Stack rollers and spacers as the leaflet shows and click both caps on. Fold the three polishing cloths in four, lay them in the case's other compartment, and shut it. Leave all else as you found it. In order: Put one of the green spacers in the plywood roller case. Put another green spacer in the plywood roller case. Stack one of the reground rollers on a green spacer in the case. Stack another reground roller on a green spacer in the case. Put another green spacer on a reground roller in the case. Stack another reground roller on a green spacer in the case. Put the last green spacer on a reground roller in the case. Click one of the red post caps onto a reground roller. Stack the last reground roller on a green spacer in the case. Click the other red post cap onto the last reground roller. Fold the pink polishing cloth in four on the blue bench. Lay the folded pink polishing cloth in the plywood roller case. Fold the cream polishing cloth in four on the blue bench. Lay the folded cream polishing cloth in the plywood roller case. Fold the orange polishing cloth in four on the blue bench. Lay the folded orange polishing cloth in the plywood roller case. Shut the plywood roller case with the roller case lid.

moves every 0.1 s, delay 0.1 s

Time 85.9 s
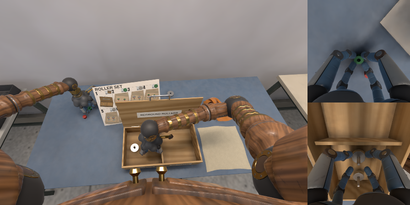C559 R495712300500600499434500425060t500460679i540500679m500540679r460500679e596637324 L375727376500600500600500506028t500523680i524500679m500476680r475500679e346602291

Lt500493497i492500496m500510495r506500497
Lt500489495i487500493m500516493r512500494
Lt500487494i483500491m501519491r516500492
Lm501519490
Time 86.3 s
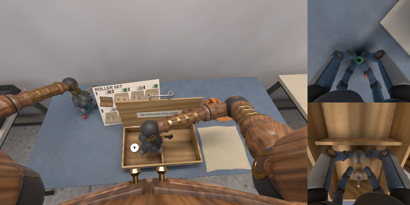C559 R495712300500600499434500425060t500460679i540500679m500540679r460500679e596637324 L375727376500600500600500506026t500523679i522500679m499477679r476501679e346602291

Lr515499492
Li485501492
Lt500488494m501518491
hold
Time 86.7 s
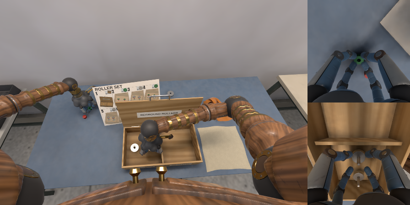C559 R495712300500600499434500425060t500460679i540500679m500540679r460500679e596637324 L375727376500600500600500506025t500522679i522500679m499477679r476501678e346602291

hold
R501493499 L501494499e500502498
R501485499 L500488499
R501478499 L499481499
R503473499501501500500 L498475499
